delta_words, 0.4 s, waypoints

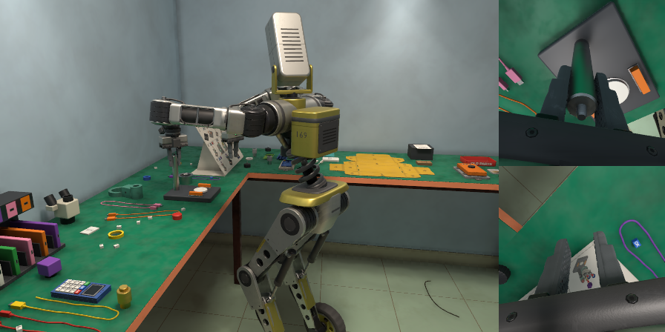R -85 424 1779, 0 100 0, -67 0 -74, 26. L -326 397 1533, 0 100 0, 86 0 52, 24. Base. Camera 540, 0 26 97, 100 1 0

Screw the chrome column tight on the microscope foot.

R near 1 tipaway 0 L right 2 up 2 cw 12 close 5 B500500500
